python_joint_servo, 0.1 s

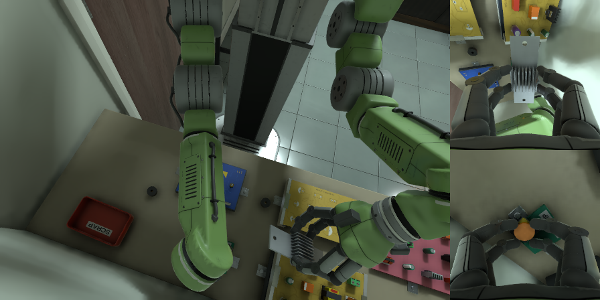R joints -21 42 17 34 38 -114 -82, 628 8 11, 0 0 -100, -77 63 0, 17, tips 18 -17 130, 18 15 131, -18 14 130, -18 -16 131. L joints 12 -12 80 57 81 -137 -127, 563 182 204, 34 -41 -85, 94 8 34, 38, tips 18 26 146, 18 -28 146, -18 -28 146, -18 26 146. Torso joints 745. Base. Camera 625 22 658, -41 -8 -91, -30 95 5
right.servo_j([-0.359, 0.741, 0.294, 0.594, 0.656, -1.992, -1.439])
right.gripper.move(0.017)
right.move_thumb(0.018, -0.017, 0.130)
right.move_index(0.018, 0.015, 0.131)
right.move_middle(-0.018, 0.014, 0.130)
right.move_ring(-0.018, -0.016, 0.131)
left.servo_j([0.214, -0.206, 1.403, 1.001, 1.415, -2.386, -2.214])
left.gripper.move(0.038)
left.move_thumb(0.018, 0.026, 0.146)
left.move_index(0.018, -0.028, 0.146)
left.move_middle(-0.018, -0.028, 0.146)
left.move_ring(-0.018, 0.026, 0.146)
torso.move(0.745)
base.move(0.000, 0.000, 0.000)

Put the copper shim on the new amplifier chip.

right.servo_j([-0.359, 0.738, 0.298, 0.593, 0.656, -1.993, -1.424])
right.gripper.move(0.022)
right.move_thumb(0.018, -0.020, 0.130)
right.move_index(0.018, 0.018, 0.131)
right.move_middle(-0.018, 0.017, 0.130)
right.move_ring(-0.018, -0.018, 0.131)
left.servo_j([0.215, -0.207, 1.405, 1.000, 1.417, -2.387, -2.213])
left.gripper.move(0.023)
left.move_thumb(0.018, -0.001, 0.136)
left.move_index(0.018, 0.008, 0.131)
left.move_middle(-0.018, 0.008, 0.131)
left.move_ring(-0.018, -0.008, 0.132)
